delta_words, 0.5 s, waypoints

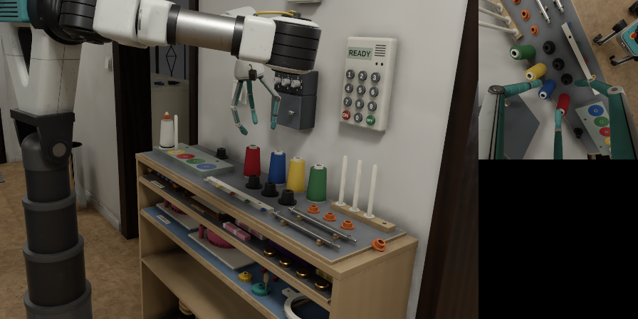R 62 264 1258, 19 97 15, -90 12 41, 80, tips 0 -46 200, 40 23 200, -41 23 200. Base. Camera 477, 1 28 96, 100 -3 0

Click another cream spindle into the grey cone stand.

R right 177 up 11 near 126 tipright 1 open 1t500500500i500500500m500500500 B500500500
